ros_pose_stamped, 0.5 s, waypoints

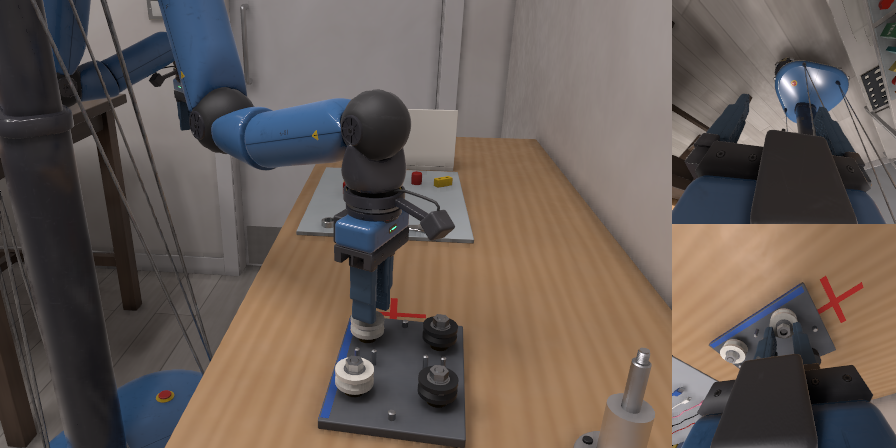R 126 -655 62, 0 0 -100, 93 38 0, 26. L 276 250 87, 0 0 -100, 0 -100 0, 94. Base. Camera -268 -1132 427, 54 75 -38, 81 -58 0
right_pose: {position: {x: 0.1255, y: -0.6548, z: 0.0624}, orientation: {x: 0.558, y: 0.830, z: 0.000, w: 0.000}}
right_gripper: {position: 0.0261}
left_pose: {position: {x: 0.2763, y: 0.2498, z: 0.0871}, orientation: {x: -1.000, y: 0.000, z: 0.000, w: 0.000}}
left_gripper: {position: 0.0940}
base: {forward: 0.0000, left: 0.0000, turn_left: 0.000}

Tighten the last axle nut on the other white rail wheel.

right_pose: {position: {x: 0.1252, y: -0.6493, z: 0.0624}, orientation: {x: 0.016, y: 1.000, z: 0.000, w: 0.000}}
left_pose: {position: {x: 0.2764, y: 0.2499, z: 0.0870}, orientation: {x: -1.000, y: 0.000, z: 0.000, w: 0.000}}
base: {forward: -0.0001, left: -0.0002, turn_left: 0.000}
